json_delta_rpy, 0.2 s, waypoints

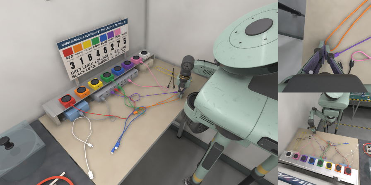R 419 -225 869, 1 0 -100, 96 27 0, 0. Base. Camera 123 527 1582, 49 -56 -67, -76 -66 -1

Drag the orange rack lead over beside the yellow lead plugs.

{"arm": {"position": {"x": -0.4, "y": -0.9, "z": -1.0}}, "base": {"forward": -3.9, "left": -15.3, "turn_left": 0.0}}
